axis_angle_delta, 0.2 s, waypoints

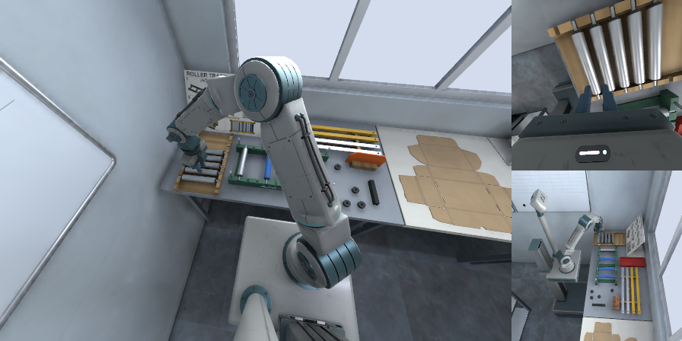R 352 448 114, 0 0 -100, 98 -18 0, 20. Base. Camera -9 160 731, 52 7 -85, 14 -99 0

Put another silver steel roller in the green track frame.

position: -0.9 1.9 -2.3; rotation: 0.00 0.00 1.00 7.5; gripper: 3.0
base: 0.0 0.0 0.0
